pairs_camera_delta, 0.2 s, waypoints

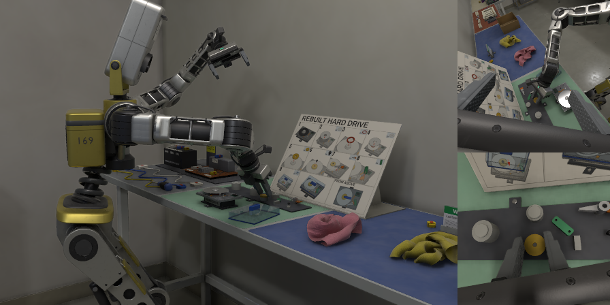R 125 138 1827, 40 74 55, 72 12 -68, 31. L 12 -303 1898, 30 65 -70, -92 40 -2, 110. Base. Camera 1259, 0 -99 -16

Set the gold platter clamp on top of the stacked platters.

R: position x=+0 y=+0 z=+0 grip=-3 | L: position x=+0 y=+0 z=+0 | base forward=+0 left=+0 turn_left=+0.0
